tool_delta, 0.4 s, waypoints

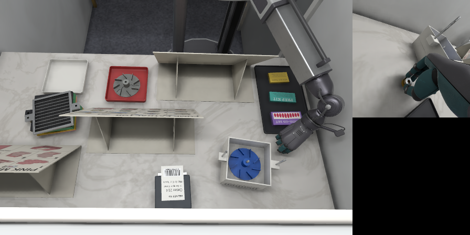R 442 876 258, 0 100 0, -77 0 -64, 14, tips 15 32 122, 24 62 123, 6 61 123, -8 31 78, -18 32 70. Base. Camera 902, 2 92 40, 100 -3 0

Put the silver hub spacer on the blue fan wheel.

R500500496500500500486t501508498i499495499m500495498r500498493l503499493 B500500500
